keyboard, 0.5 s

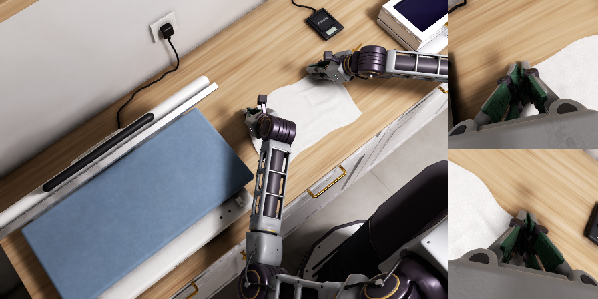R 238 1348 812, -56 76 33, 51 0 86, 1. L 25 1348 656, -31 76 57, 88 1 47, 5. Camera 1377, -4 93 38, 100 4 0

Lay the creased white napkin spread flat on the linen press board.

R> d11 r68 s16 x1 L> d10 r71 s15 z2
